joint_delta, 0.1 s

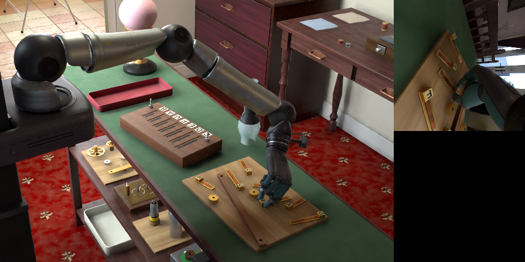R joints 1 95 -47 44 10 74 72, 519 -287 27, -54 10 -83, -19 -98 0, 6, tips 15 31 124, 15 62 125, 6 43 74, -10 40 66, -21 39 60. Torso joints 815. Base. Camera -311 -1161 940, 49 71 -51, 83 -56 2

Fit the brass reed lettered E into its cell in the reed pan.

R500500500500500500500494t500503500i500497500m500500500r500500499l500500500 B500500500
